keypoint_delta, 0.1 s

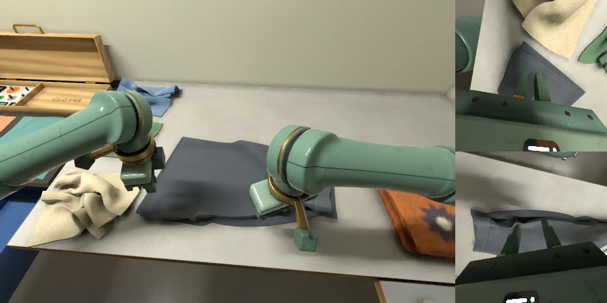R 96 416 206, 0 99 16, -94 6 -33, 42. L -176 423 273, -6 100 6, -14 -7 99, 14. Base. Head 6 49. Camera 1306, 0 75 66, 100 0 0

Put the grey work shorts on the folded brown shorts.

R489500500498500504502501494 L511492514503498507493500506 B500500500
